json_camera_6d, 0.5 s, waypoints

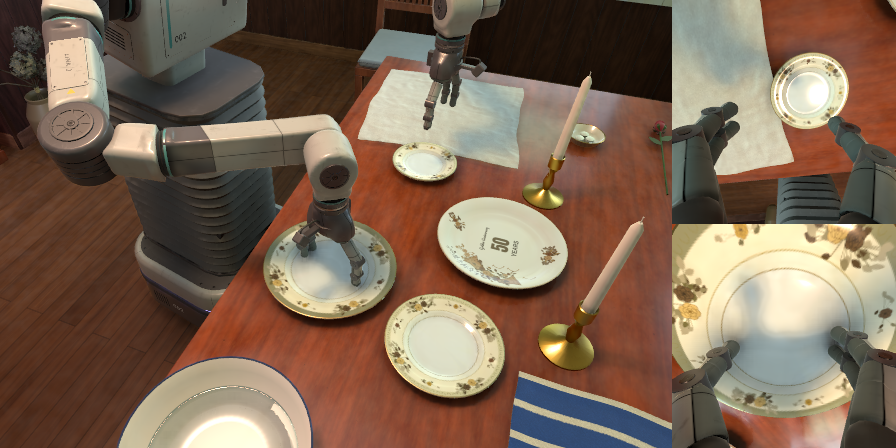R -9 73 914, 0 71 70, -76 -46 47, 101, tips 0 -59 145, 12 59 147, -12 59 147. L 235 -259 1111, 0 72 70, -53 59 -61, 100, tips 0 59 146, 12 -58 147, -12 -59 147. Camera 714, 0 -72 -70
{"right": {"position": [-0.009, 0.073, 0.914], "rotation": [-0.654, 0.529, -0.541, -0.757, -0.459, 0.465], "gripper": 0.101, "thumb": [0.000, -0.059, 0.145], "index": [0.012, 0.059, 0.147], "middle": [-0.012, 0.059, 0.147]}, "left": {"position": [0.235, -0.259, 1.111], "rotation": [0.847, 0.367, -0.384, -0.531, 0.592, -0.607], "gripper": 0.100, "thumb": [0.000, 0.059, 0.146], "index": [0.012, -0.058, 0.147], "middle": [-0.012, -0.059, 0.147]}}

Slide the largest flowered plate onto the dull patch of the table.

{"right": {"position": [0.032, 0.015, 0.980], "rotation": [-0.653, 0.531, -0.540, -0.757, -0.456, 0.468], "gripper": 0.100, "thumb": [0.000, -0.059, 0.146], "index": [0.012, 0.057, 0.147], "middle": [-0.012, 0.058, 0.146]}, "left": {"position": [0.235, -0.259, 1.110], "rotation": [0.847, 0.366, -0.384, -0.531, 0.592, -0.606], "gripper": 0.100, "thumb": [0.000, 0.059, 0.146], "index": [0.012, -0.058, 0.147], "middle": [-0.012, -0.058, 0.147]}}
